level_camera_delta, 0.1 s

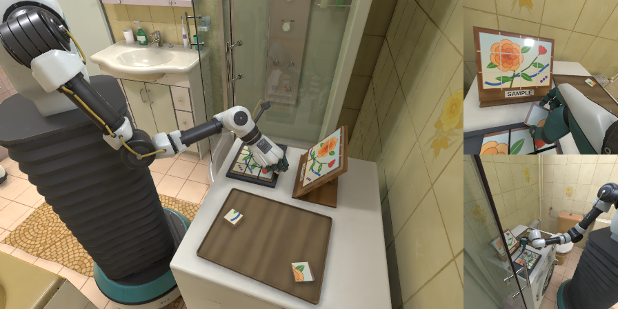R 136 608 634, 30 92 24, 63 0 -77, 28, tips 15 16 124, 15 74 125, 7 45 63, -10 42 56, -22 42 51. Base. Camera 674, -2 66 75, 100 4 0

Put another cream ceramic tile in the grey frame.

R508503561501474500485t501515498i502485497m500500500r500500500l501499500 B500500500
